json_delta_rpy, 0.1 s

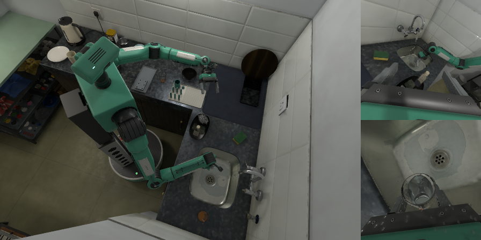R 463 -547 847, 21 -4 -98, -86 -49 -17, 60. L 649 -172 1174, -32 -88 -35, -93 22 30, 110. Base. Camera 79 -659 2223, 24 35 -91, 86 -51 4

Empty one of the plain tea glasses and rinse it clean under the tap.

{"right": {"position": {"x": 5.0, "y": -0.5, "z": 0.4}, "rotation": {"roll": 1.7, "pitch": -6.5, "yaw": -3.4}, "grip": 0.45}}
